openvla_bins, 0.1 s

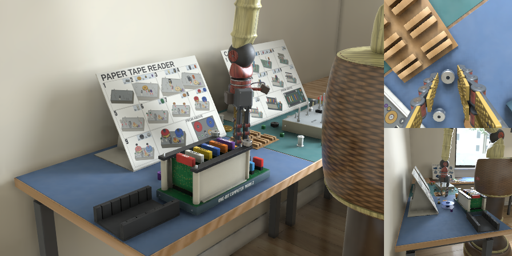R 150 40 1473, 1 95 32, 24 31 -92, 34. Base. Camera 538, -1 -95 -32

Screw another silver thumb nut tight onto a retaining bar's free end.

128 128 128 128 128 128 0 128 128 128
